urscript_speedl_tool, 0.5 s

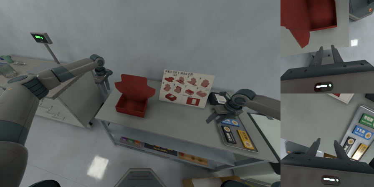R 506 599 320, 0 100 4, 100 0 -2, 60. L -275 536 565, 0 100 0, -26 0 -97, 36. Base. Head 0 45. Camera 718, 0 71 70, 100 0 0

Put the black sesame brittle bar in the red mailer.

speedl(in_tool([-0.057, 0.219, 0.101, 0.01, -0.06, 0.25]), a=5) # right
rq_move(135) # right
speedl(in_tool([0.001, 0.000, 0.000, 0.00, 0.00, 0.00]), a=5) # left
rq_move(184) # left
set_base([0.000, 0.000, 0.000])
set_head([0.00, 0.00])
